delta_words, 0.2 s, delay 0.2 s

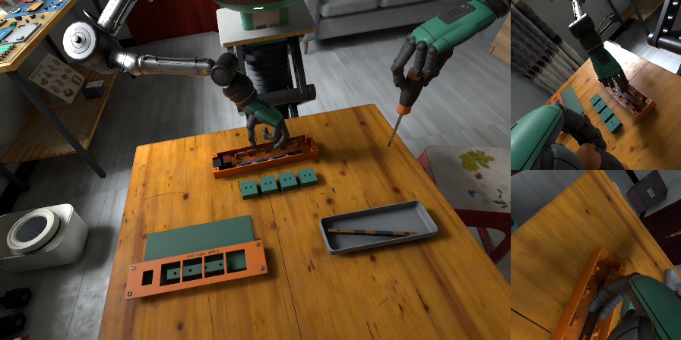R -26 504 514, -16 96 -25, 98 17 5, 46, tips 15 16 124, 24 77 125, 6 77 125, -10 40 66, -21 39 59. L 276 309 457, -3 100 -4, 100 3 1, 24, tips 14 -27 124, 23 -65 125, 6 -67 126, -10 -43 56, -21 -38 54. Base. Camera 1237, -8 77 64, 99 10 0

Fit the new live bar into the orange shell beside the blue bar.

R left 2 down 15 near 1 tipnear 1 ccw 1 tipright 1 close 1t500500501i499501499m501498499r500500500l500501499 L right 0 close 15t503473491i498512496m499515494r500500500l501500500
